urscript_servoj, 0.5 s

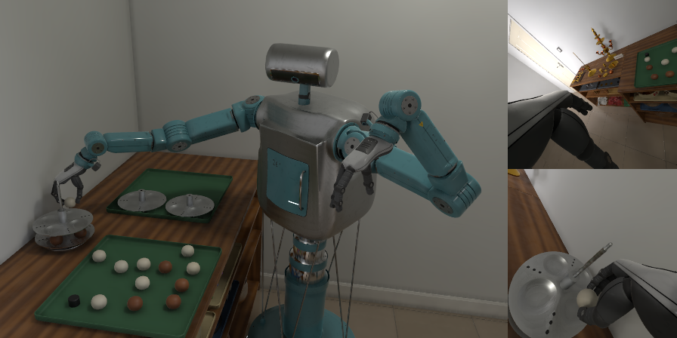R joints 74 31 -31 36 31 -61 17, 697 -479 126, -1 0 -100, 91 -41 -1, 32, tips 15 24 124, 21 72 125, 4 70 125. L joints 23 81 38 119 90 -107 25, 358 440 402, 0 0 -100, -100 0 0, 96, tips 15 12 123, 21 -106 124, 4 -106 125. Torso joints 281. Base. Camera 1117 1003 841, -59 -71 -38, -77 63 2
servoj([1.2966, 0.5472, -0.5401, 0.6237, 0.5375, -1.0629, 0.2935]) # right
rq_move(170) # right
set_thumb([0.015, 0.024, 0.124]) # right
set_index([0.021, 0.072, 0.125]) # right
set_middle([0.004, 0.070, 0.125]) # right
servoj([0.4048, 1.4182, 0.6636, 2.0825, 1.5786, -1.8743, 0.4351]) # left
rq_move(0) # left
set_thumb([0.015, 0.012, 0.123]) # left
set_index([0.021, -0.106, 0.124]) # left
set_middle([0.004, -0.106, 0.125]) # left
set_torso([0.281])
set_base([0.000, 0.000, 0.0000])

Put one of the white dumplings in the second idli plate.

servoj([1.2648, 0.5364, -0.5372, 0.5976, 0.5334, -1.0107, 0.2943]) # right
rq_move(210) # right
set_thumb([0.015, 0.028, 0.123]) # right
set_index([0.021, 0.069, 0.124]) # right
set_middle([0.004, 0.069, 0.124]) # right
set_base([0.000, 0.000, -0.0001])
